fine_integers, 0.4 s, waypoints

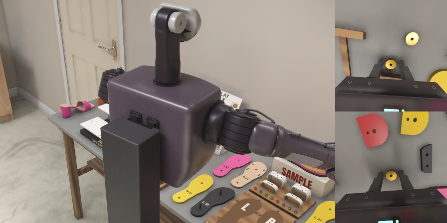R 419 -590 13, 0 0 -100, -95 31 0, 42. L 540 248 15, 0 0 -100, -11 -99 0, 42. Base. Camera -733 -595 1106, 70 53 -48, 60 -80 1
41867,-58993,1329,18427,-25406,26,4159,54037,24798,1455,31357,-1746,15,4191,0,0,0

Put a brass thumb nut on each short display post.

41850,-59033,1352,18425,-25412,21,159,54011,24846,1466,31359,-1734,31,191,2,-1,-4
